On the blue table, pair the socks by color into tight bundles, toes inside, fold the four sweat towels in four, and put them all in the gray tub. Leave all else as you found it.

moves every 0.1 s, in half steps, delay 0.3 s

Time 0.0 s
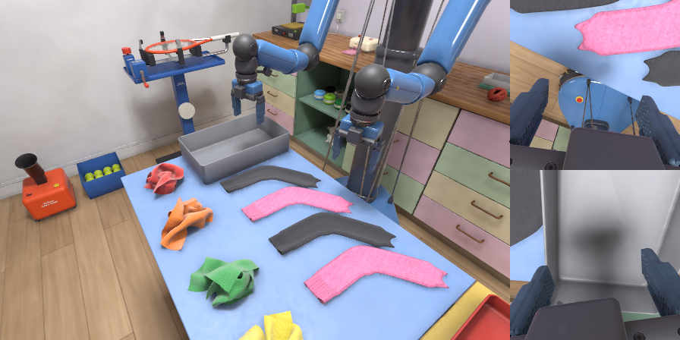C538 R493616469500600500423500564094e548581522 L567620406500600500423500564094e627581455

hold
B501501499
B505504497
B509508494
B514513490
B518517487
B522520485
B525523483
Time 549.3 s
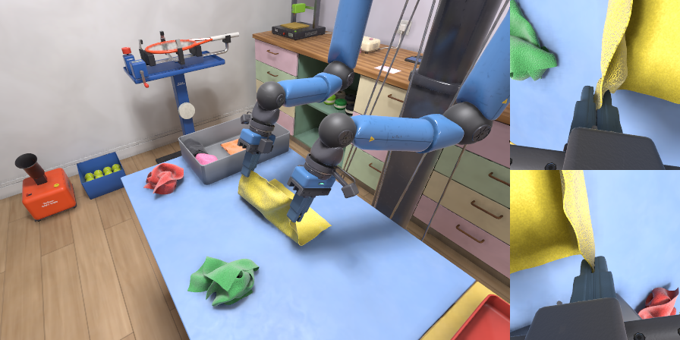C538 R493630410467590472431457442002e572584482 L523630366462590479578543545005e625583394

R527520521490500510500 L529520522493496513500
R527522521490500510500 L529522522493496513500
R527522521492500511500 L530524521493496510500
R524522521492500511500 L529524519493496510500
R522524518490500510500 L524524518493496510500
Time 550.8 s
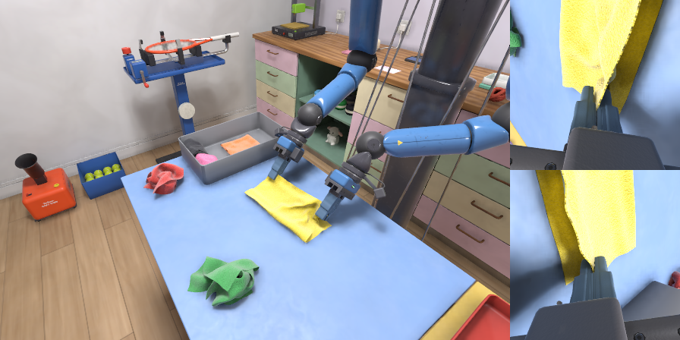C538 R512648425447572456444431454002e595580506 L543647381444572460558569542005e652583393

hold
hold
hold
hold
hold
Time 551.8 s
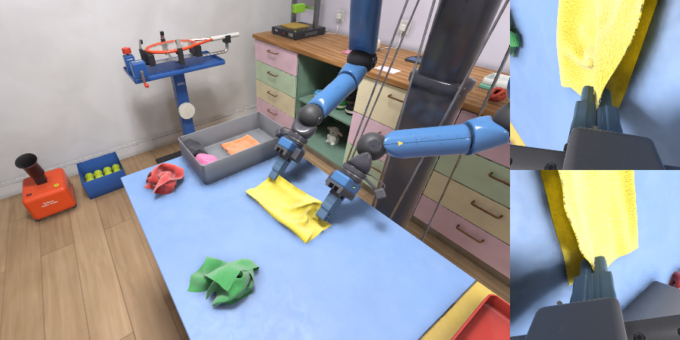C538 R512648424447572456444431454002e595580506 L543648381444572460559569542005e652583393

hold
hold
hold
hold
hold
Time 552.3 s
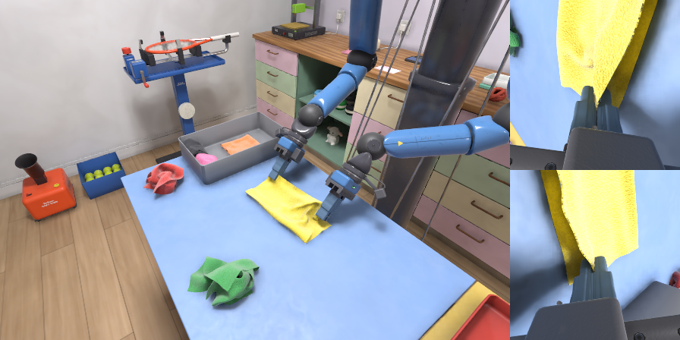C538 R512648424447572456444431454002e595580506 L543648381444572460559569542005e652583393

hold
hold
hold
hold
hold
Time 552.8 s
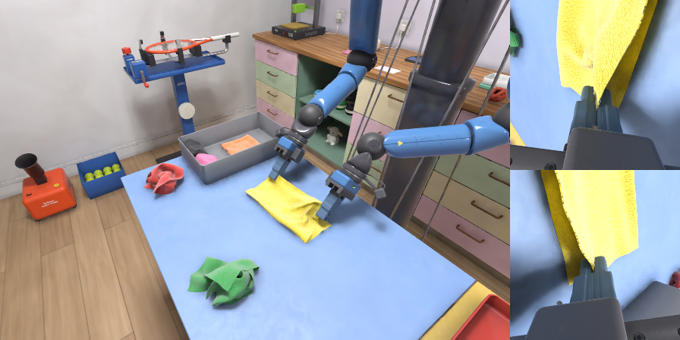C538 R512648424447572456444431454002e595580506 L543648381444572460559569542005e652583393

hold
hold
hold
hold
hold
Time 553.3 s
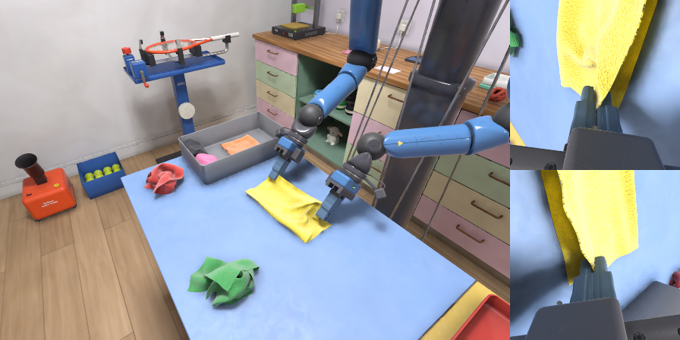C538 R512648424447572456444431454002e595580506 L543648381444572460559569542005e652583393

hold
hold
hold
hold
hold
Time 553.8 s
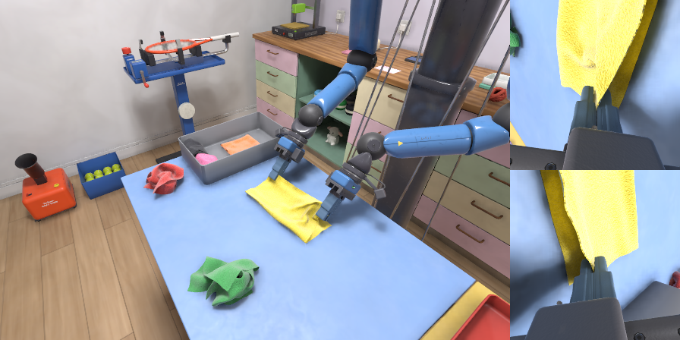C538 R512648424447572456444431454002e595580506 L543648381444572460559569542005e652583393

hold
hold
hold
hold
hold
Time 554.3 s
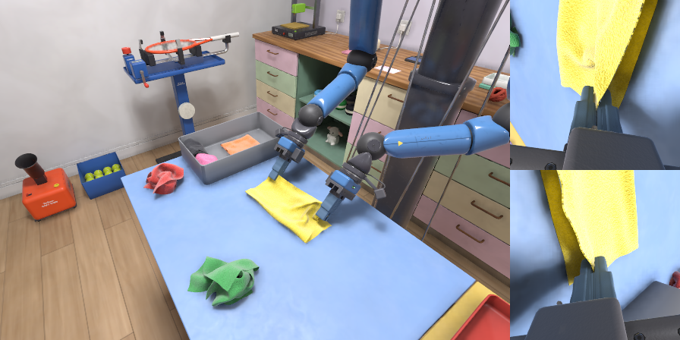C538 R512648424447572456444431454002e595580506 L543648381444572460559569542005e652583393

L500500500500498500508
L501498499500498500510
L501498499500500500503
L501498499500500500497
L501498499
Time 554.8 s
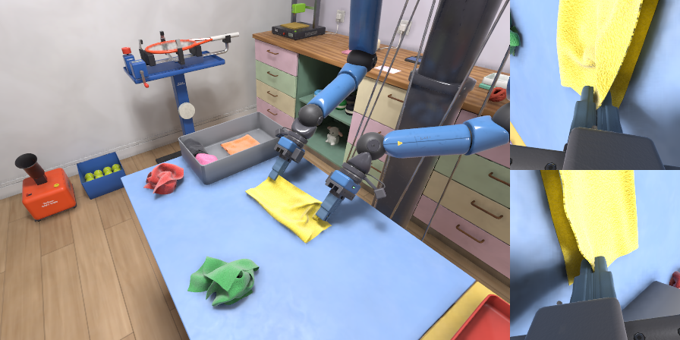C538 R512648424447572456444431454002e595580506 L543647381444572459558569543014e652583393

L504498499500500500508
L504498499
L503496497499500501512
L503494497
L506492494500500500504
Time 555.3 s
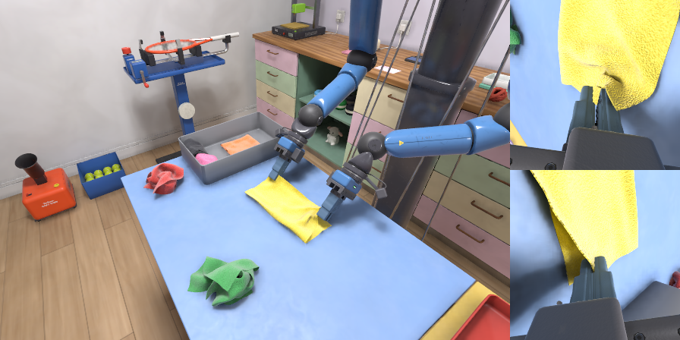C538 R512648424447572456444431454002e595580506 L544647381444572459558569543019e653583393

L514486488504502501500
L524480481507502504503
L529476475509504505500
L531474474510506507504
L528476474509504505500
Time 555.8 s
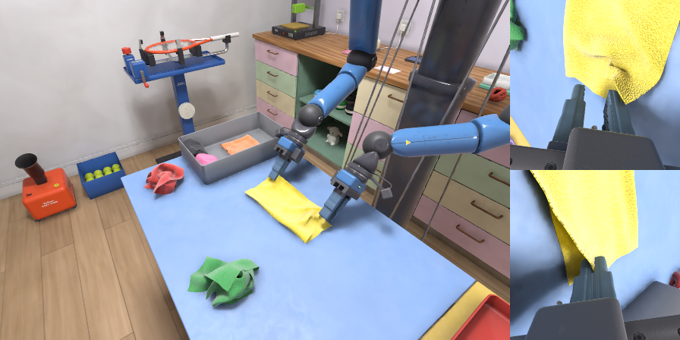C538 R512648424447572456444431454002e595580506 L547644378442572462558569544026e658581394

L522480480507502504500
L513488490
L503496497
hold
hold
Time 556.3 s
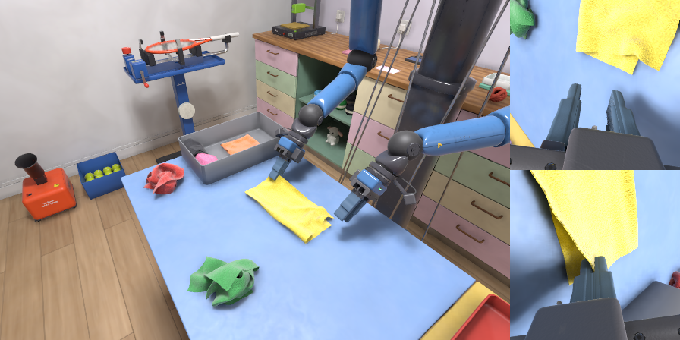C538 R512648424447572456444431454002e595580506 L554638372438572469556568547030e667578400

hold
hold
L500500503504496501500
L500500506508490500500
L499498507511486500500
L496498507513484501500
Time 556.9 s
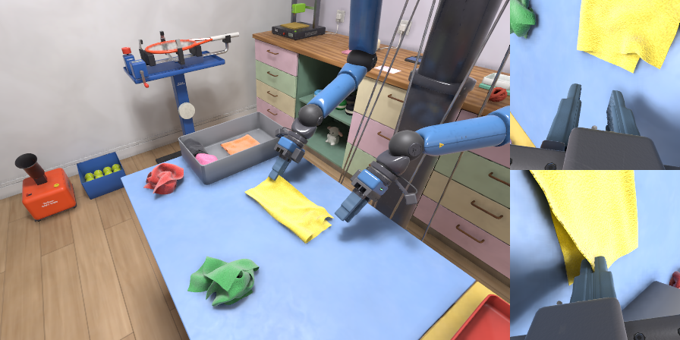C538 R512648424447572456444431454002e595580506 L553638372438572469556568547030e667578399

L496498510514482500500
L497498511516480498497
L499498510517478500497
L497498511517478500500
L497498511517478500500
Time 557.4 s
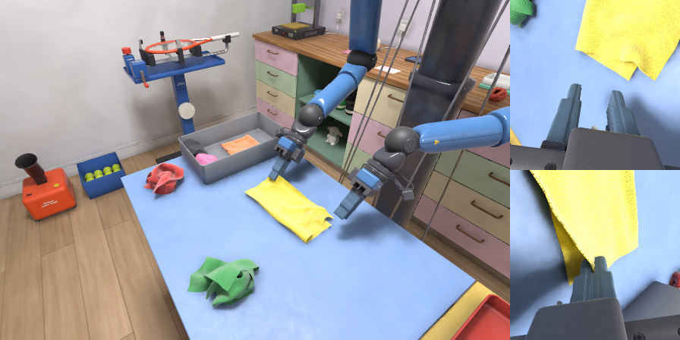C538 R512648424447572456444431454002e595580506 L553638374443576469547562563030e664579397

L497498511520478500500
L495498511520476500500
L495498511518476498500
L497498511518476498500
L497498511518476501500
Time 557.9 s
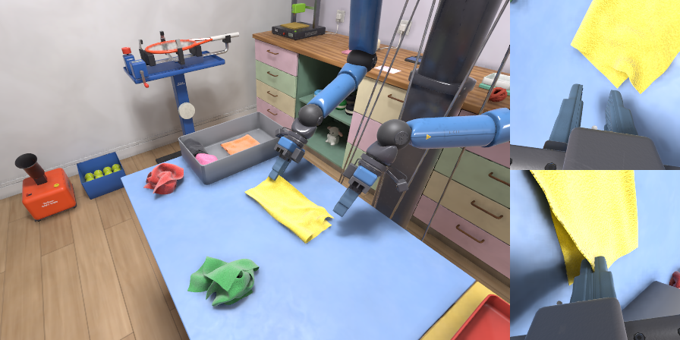C538 R512648424447572456444431454002e595580506 L552637378450581471531549582027e660581396

L495498511518478501500
L496500510517478500500
L496502510514474500500
L495502511514472500500
L493504513516470501500
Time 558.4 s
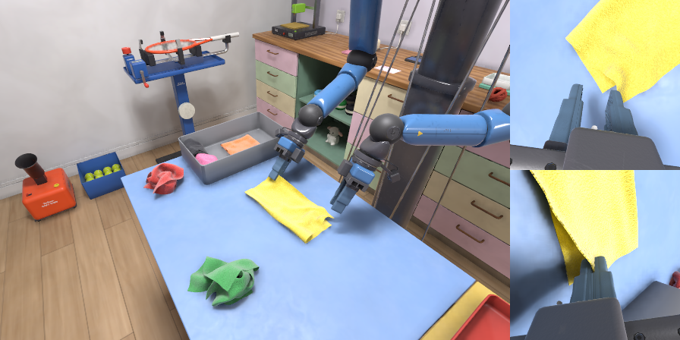C538 R512648424447572456444431454002e595580506 L551637381457587475509531595027e656582396

L495506511517466500500
L495506511517466500500
L495508514516466501500
L493510513516468501500
L495510511516470501500
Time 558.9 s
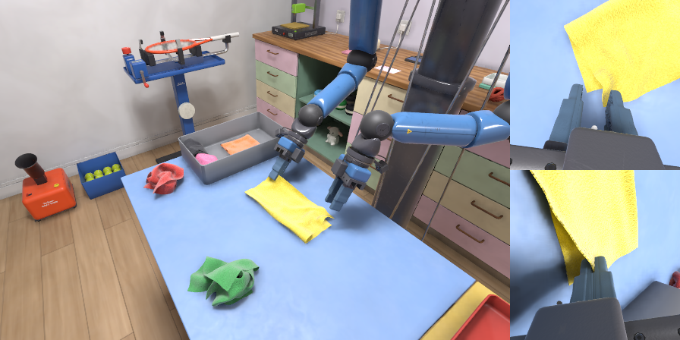C538 R512648424447572456444431454002e595580506 L549638384463590476482518597027e650583395

L496510510514472500500
L496512510514474500500
L496514507511480500500
L497514506507484501500
L499514504504490501500
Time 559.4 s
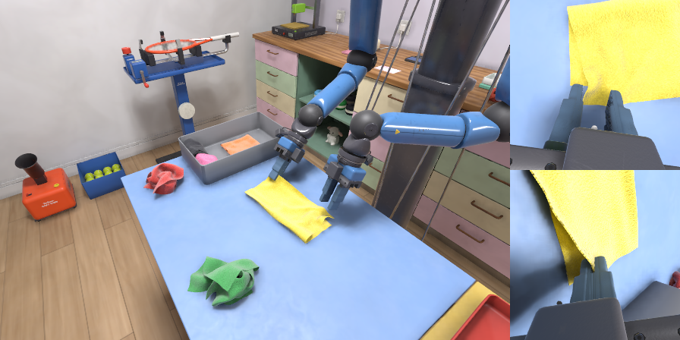C538 R512648424447572456444431454002e595580506 L548642387470593480452503588027e645584395

L499516501503496500500
L500522500
L500524500
L500524500
L500520500
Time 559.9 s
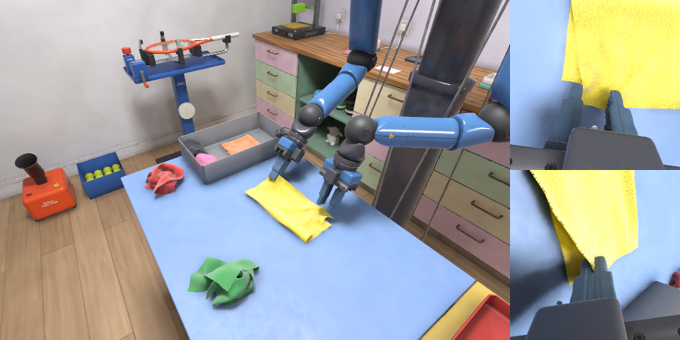C538 R512648424447572456444431454002e595580506 L547647388471594481445500583027e643584395

L501512501
L500504500500500500497
L500500500500500500496
L500498500500500500508
hold
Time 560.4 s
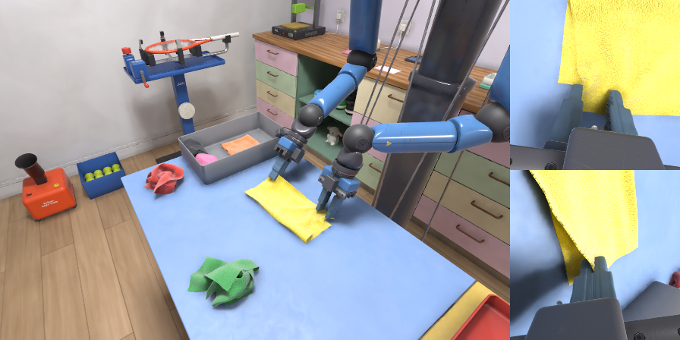C538 R512648424447572456444431454002e595580506 L547651388471594481445500583027e643584395

hold
hold
hold
hold
hold
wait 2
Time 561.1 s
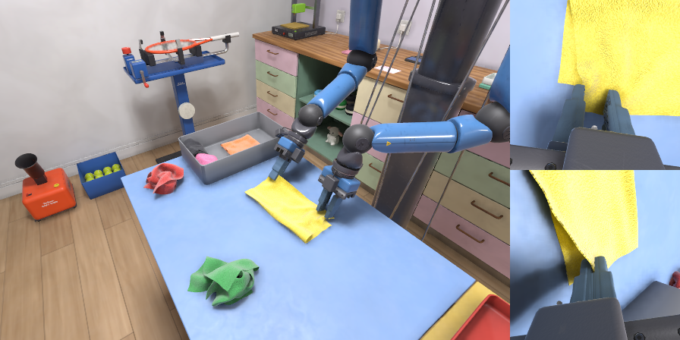C538 R512648424447572456444431454002e595580506 L547651388471594481445500583025e643584395

L500502500
L500504500
L500504500
L500506500
L500506500
hold
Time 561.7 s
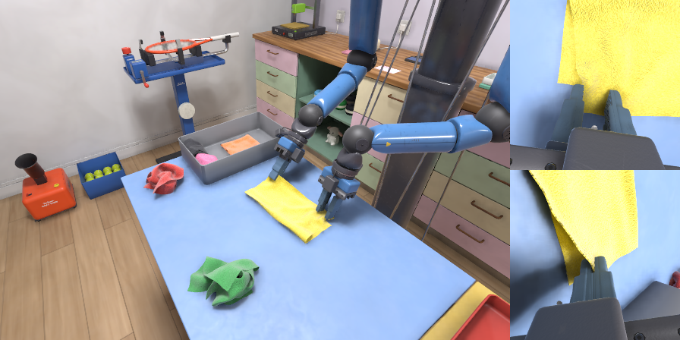C538 R512648424447572456444431454002e595580506 L547652388471594481445500583025e643584395

hold
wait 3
L501506501500500500497
hold
L501506499501500499494
hold
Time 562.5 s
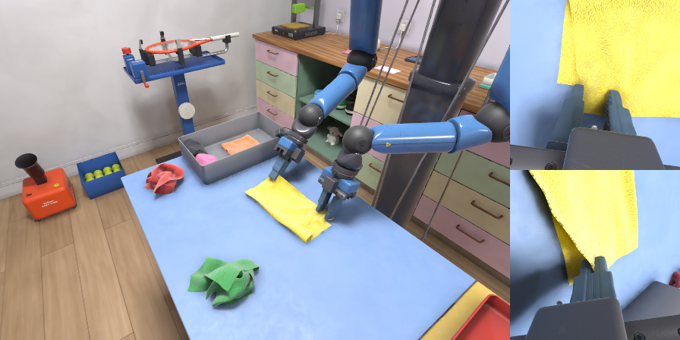C538 R512648425447572456444431454002e595580506 L547652388471594481445500583025e643584395

L501506501500500500496
hold
R500500500 L501506499500500500497
hold
L503506500501500499496
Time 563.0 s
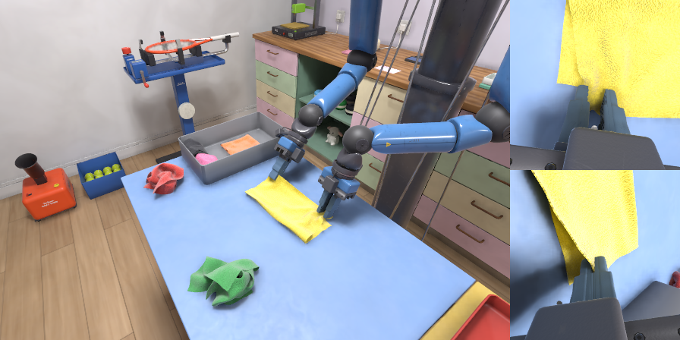C538 R512648425447572456444431454002e595580506 L547652388471594481445500583016e643584395

hold
L501506499499500499497
hold
L501506499501500499497
hold
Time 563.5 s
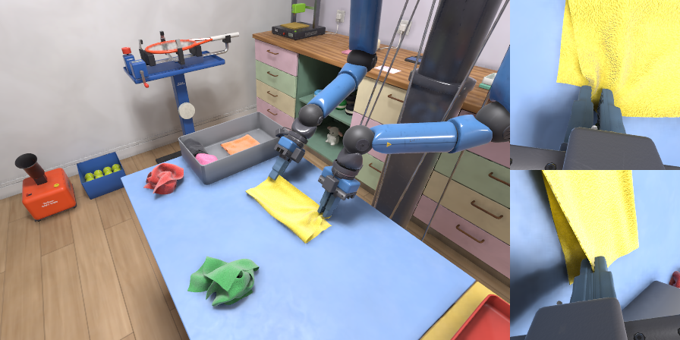C538 R512648425447572456444431454002e595580506 L547652388471594481445500583004e643584395

hold
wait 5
R497496500 L496498496
R494492497 L491490492499498499500
R494490494 L486482489
R494490494500500503500 L483476489
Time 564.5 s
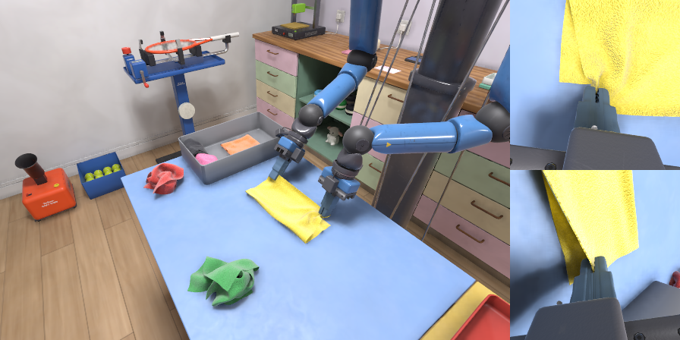C538 R512647425447572456444431454002e595580506 L547651388471594481445500583002e642584396

R493488496 L481474488
R493486496 L480472486
R491486495 L480474486
R490486493500498500500 L478478485
R486486489 L474480481
